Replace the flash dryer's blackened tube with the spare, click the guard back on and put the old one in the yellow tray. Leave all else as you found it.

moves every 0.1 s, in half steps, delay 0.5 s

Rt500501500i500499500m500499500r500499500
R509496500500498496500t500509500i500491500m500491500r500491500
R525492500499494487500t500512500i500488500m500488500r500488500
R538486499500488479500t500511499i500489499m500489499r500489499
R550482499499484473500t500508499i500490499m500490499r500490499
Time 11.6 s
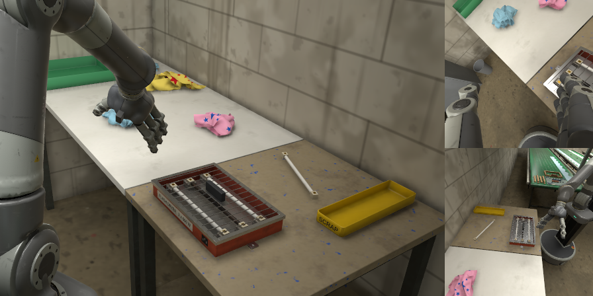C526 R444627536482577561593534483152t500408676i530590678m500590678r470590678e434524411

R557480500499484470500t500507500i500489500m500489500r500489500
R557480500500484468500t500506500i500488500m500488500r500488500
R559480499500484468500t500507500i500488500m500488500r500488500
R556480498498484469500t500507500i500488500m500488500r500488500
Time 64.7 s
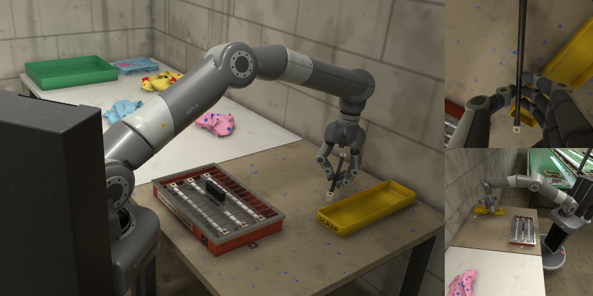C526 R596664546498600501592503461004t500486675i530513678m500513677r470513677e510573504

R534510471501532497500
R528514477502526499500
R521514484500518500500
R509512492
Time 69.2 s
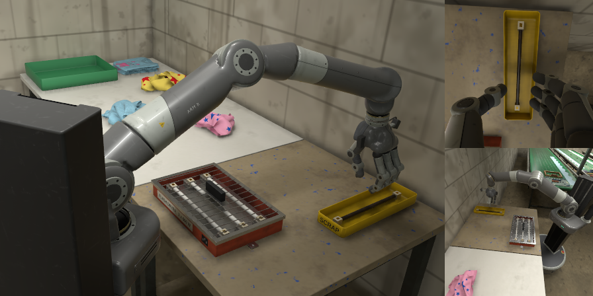C526 R614655532514599509557500418056t500460676i530539678m500539678r470539678e512568497

R497476499512500472500
R499482498509500479500
R501490497506500487500
hold
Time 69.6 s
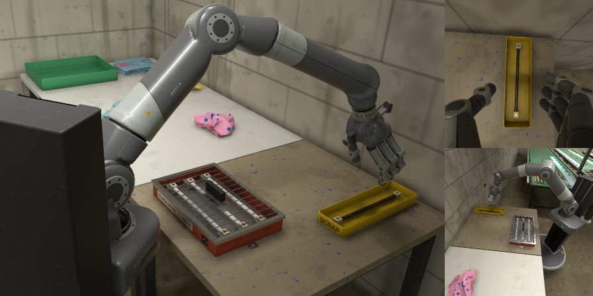C526 R614645532537590522556497418094t500440676i530558678m500558678r470558678e498550492

hold
hold
hold
R500500500
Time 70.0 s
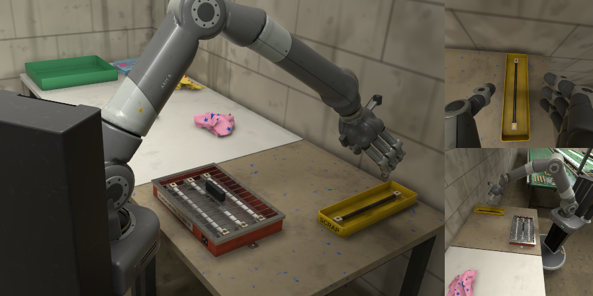C526 R613640532555578530556493417095t500440676i530558678m500558678r470558678e491541485

hold
hold
hold
hold
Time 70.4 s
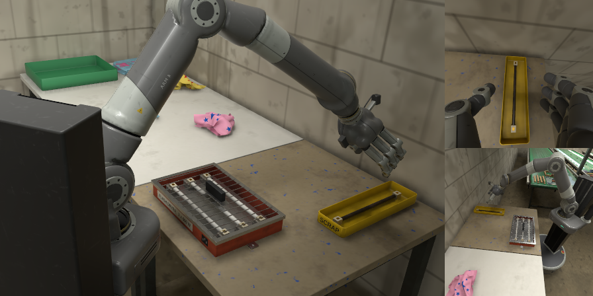C526 R613639532557576531555493417095t500440676i530558678m500558678r470558678e491541483

hold
hold
hold
hold
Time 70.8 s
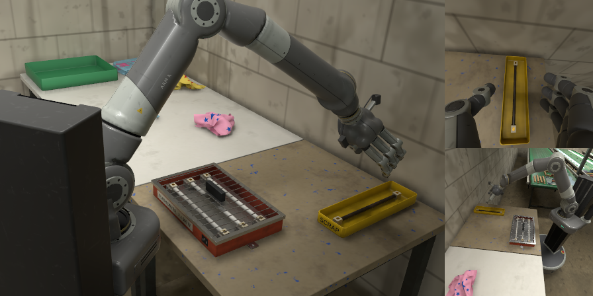C526 R613639532557576531555493417095t500440676i530558678m500558678r470558678e491541483

hold
hold
hold
hold
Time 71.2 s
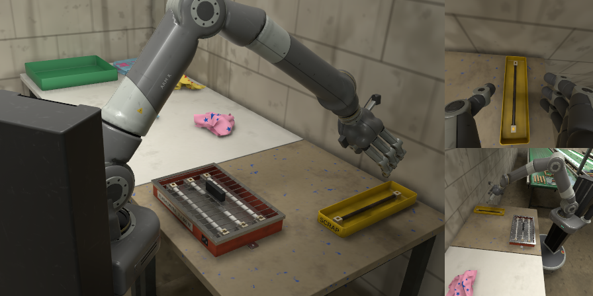C526 R613639532557576531555493417095t500440676i530558678m500558678r470558678e491541483

done
